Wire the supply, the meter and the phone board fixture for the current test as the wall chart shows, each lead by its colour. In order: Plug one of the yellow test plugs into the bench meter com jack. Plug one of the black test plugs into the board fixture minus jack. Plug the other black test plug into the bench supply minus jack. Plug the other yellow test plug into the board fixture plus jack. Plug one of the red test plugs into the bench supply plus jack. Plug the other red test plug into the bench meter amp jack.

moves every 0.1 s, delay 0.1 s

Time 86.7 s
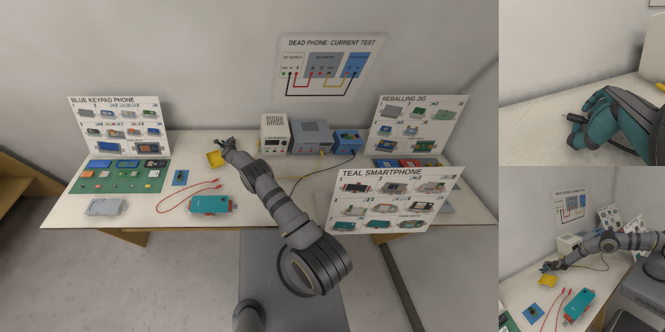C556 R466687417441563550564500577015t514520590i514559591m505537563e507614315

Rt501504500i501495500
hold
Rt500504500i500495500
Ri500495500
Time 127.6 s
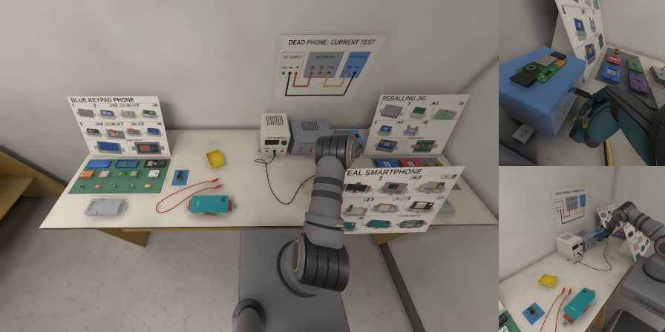C556 R624678387487586550598517497002t515528590i516548592m505536562e556590319

Rt500503500i500495500
Rt500504500
Rt500504500
Rt500504500
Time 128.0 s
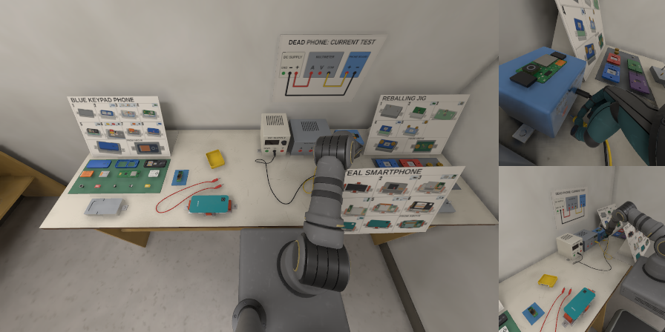C556 R624678387487586550598517497000t515531591i516543592m505536562e556590319

Rt500504500
Rt500505500
Rt501502498i501497498m500500499
Rm500500498
Rt501502498m500500497
Rt500502499
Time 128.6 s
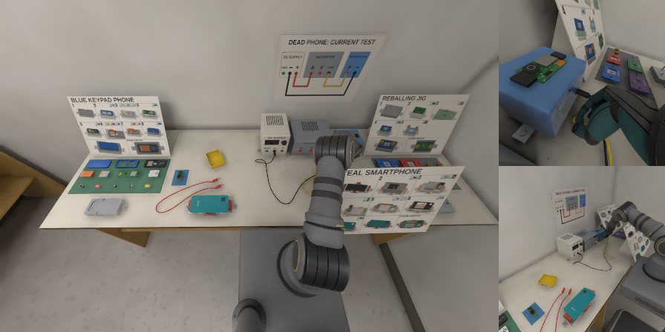C556 R624678387487586550598517497000t515533590i516542592m505536561e556590319

R500500498500501500500t500501499i500499499
R500500495501502498500t499495501i499506500m500500501
R499502490502505496500t499489501i498514501m500500503
R499503485504508492500t499487500i498515500
R499504482505511490500
